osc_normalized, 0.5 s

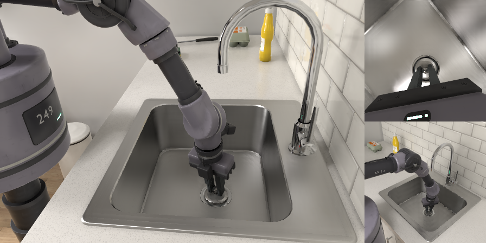R 573 40 766, 9 19 -98, 90 -43 0, 19. Camera 599 -588 1366, -15 85 -51, 99 14 -6

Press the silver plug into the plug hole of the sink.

[0.000, 0.000, 0.051, 0.000, 0.000, 0.000, 0.41]
